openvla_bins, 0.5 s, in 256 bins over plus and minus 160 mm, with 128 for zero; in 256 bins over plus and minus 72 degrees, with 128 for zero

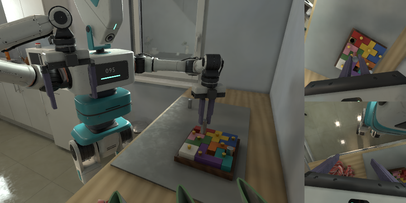R -268 -7 635, 1 92 38, 76 -26 60, 128. L 231 86 804, 0 92 39, 99 -5 13, 24. Base. Camera 537, -1 -92 -38

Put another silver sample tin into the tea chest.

128 128 128 128 128 128 255 132 160 62 128 128 128 0 128 128 128
